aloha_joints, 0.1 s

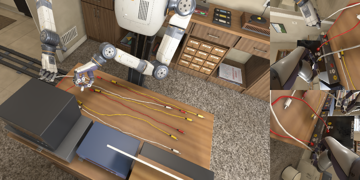R joints 60 75 -90 112 26 -27 -8, 543 -352 898, 59 -40 -71, 43 89 -15, 1, tips 18 35 106, 18 57 108, 6 45 62, -10 43 56, -22 42 51. L joints 28 -1 -51 104 -6 -70 -23, 545 -100 962, 66 21 -72, -39 92 -9, 1, tips 19 -35 107, 19 -56 108, 7 -46 62, -10 -43 56, -22 -42 51. Torso joints 751. Camera 900 251 1572, -60 -15 -79, -36 93 10
[0.481, -0.018, -0.888, 1.817, -0.108, -1.221, -0.407, 0.02, 0.019, -0.035, 0.107, 0.019, -0.056, 0.108, 0.007, -0.046, 0.062, -0.010, -0.043, 0.056, -0.022, -0.042, 0.051, 1.049, 1.304, -1.579, 1.950, 0.458, -0.463, -0.145, 0.01, 0.018, 0.035, 0.106, 0.018, 0.057, 0.108, 0.006, 0.045, 0.062, -0.010, 0.043, 0.056, -0.022, 0.042, 0.051, 0.751]

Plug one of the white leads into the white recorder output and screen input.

[0.528, 0.013, -0.873, 1.725, 0.153, -1.064, -0.514, 0.00, 0.020, -0.051, 0.097, 0.021, -0.042, 0.099, 0.007, -0.045, 0.062, -0.010, -0.043, 0.056, -0.021, -0.041, 0.052, 1.211, 1.208, -1.766, 1.854, 0.783, -0.393, -0.478, 0.00, 0.019, 0.042, 0.102, 0.020, 0.050, 0.105, 0.007, 0.044, 0.063, -0.010, 0.044, 0.056, -0.021, 0.041, 0.051, 0.751]
